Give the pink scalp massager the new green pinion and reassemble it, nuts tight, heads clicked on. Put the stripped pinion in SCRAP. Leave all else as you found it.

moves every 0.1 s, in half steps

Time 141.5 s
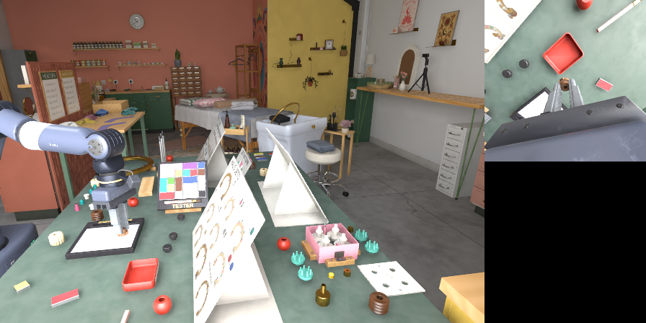C518 R417605424504600494475495403016e334532451

R565564476498502498500
R552554480
R537542484498500498500
R518522491
R504504499
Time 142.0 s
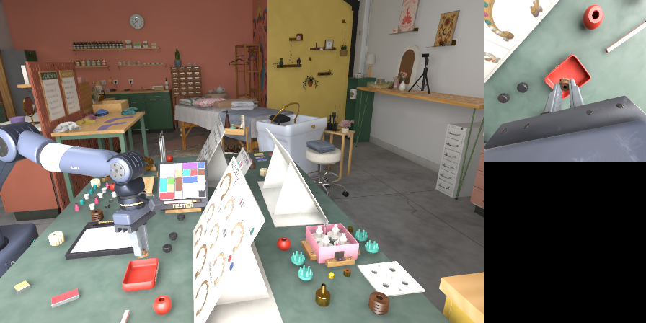C518 R430619419505600492474494404016e346547447

hold
hold
hold
hold
hold
R496498499
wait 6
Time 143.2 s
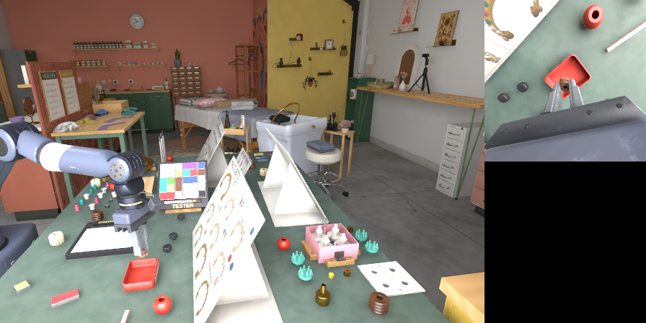C518 R430619419506600492474494404016e346546447

R490522498
R482548497
R485560495
R491560494
R497548495
